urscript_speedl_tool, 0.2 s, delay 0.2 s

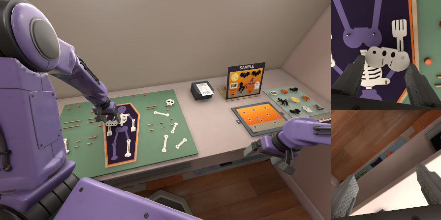R 390 510 172, 0 100 0, -96 0 28, 94. L -290 545 383, 0 100 0, -100 0 0, 66. Base. Head 16 50. Camera 1408, 0 77 64, 100 0 0

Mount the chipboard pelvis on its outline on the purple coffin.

speedl(in_tool([0.000, 0.000, 0.000, 0.00, 0.00, 0.00]), a=5) # right
rq_move(0) # right
speedl(in_tool([0.013, -0.025, 0.017, 0.01, 0.00, -0.14]), a=5) # left
rq_move(104) # left
set_base([0.000, 0.000, 0.00])
set_head([0.00, 0.00])
